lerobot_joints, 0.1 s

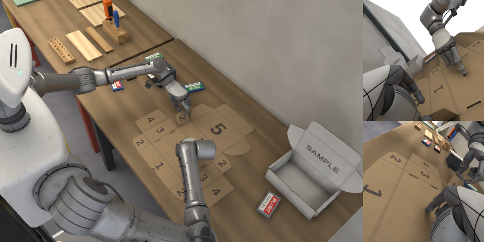R joints 33 32 -53 101 56 -57 -18, 560 -45 16, 1 0 -100, 26 96 0, 66, tips 10 -5 133, 16 107 135, 7 47 80, -11 43 71. L joints 38 31 -27 73 95 -67 -67, 679 139 69, 6 -36 -93, -13 92 -37, 12, tips 16 -30 122, 18 -70 123, 7 -47 80, -11 -44 71. Torso joints 794. Base. Camera 61 -603 1176, 41 49 -77, 79 -61 3
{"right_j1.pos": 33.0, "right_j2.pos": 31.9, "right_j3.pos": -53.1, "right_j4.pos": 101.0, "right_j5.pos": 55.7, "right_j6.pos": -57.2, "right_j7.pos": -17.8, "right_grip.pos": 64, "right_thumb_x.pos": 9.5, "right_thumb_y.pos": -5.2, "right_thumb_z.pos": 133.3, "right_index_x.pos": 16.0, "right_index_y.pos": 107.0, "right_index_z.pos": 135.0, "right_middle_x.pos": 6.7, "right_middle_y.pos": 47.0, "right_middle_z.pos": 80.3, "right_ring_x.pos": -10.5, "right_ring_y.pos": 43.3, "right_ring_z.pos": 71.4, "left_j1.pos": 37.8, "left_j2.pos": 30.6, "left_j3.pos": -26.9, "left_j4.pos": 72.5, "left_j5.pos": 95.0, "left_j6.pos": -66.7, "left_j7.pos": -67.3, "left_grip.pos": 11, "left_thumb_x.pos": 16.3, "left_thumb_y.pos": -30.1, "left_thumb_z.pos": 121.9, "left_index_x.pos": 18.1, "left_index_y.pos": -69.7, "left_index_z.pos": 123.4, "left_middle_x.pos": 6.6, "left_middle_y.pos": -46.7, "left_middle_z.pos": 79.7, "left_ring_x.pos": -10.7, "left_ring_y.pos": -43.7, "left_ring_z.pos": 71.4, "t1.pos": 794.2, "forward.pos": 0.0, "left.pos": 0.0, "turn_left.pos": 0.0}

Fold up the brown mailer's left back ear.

{"right_j1.pos": 32.5, "right_j2.pos": 31.7, "right_j3.pos": -53.2, "right_j4.pos": 100.2, "right_j5.pos": 56.2, "right_j6.pos": -56.1, "right_j7.pos": -18.9, "right_grip.pos": 49, "right_thumb_x.pos": 11.5, "right_thumb_y.pos": 5.2, "right_thumb_z.pos": 134.9, "right_index_x.pos": 16.0, "right_index_y.pos": 105.0, "right_index_z.pos": 136.0, "right_middle_x.pos": 6.7, "right_middle_y.pos": 47.0, "right_middle_z.pos": 80.4, "right_ring_x.pos": -10.5, "right_ring_y.pos": 43.3, "right_ring_z.pos": 71.5, "left_j1.pos": 39.6, "left_j2.pos": 28.6, "left_j3.pos": -31.1, "left_j4.pos": 74.6, "left_j5.pos": 89.2, "left_j6.pos": -64.6, "left_j7.pos": -60.6, "left_grip.pos": 9, "left_thumb_x.pos": 17.1, "left_thumb_y.pos": -33.6, "left_thumb_z.pos": 122.3, "left_index_x.pos": 18.0, "left_index_y.pos": -69.8, "left_index_z.pos": 123.5, "left_middle_x.pos": 6.6, "left_middle_y.pos": -46.7, "left_middle_z.pos": 79.8, "left_ring_x.pos": -10.7, "left_ring_y.pos": -43.7, "left_ring_z.pos": 71.5, "t1.pos": 793.3, "forward.pos": 0.0, "left.pos": 0.0, "turn_left.pos": 0.0}
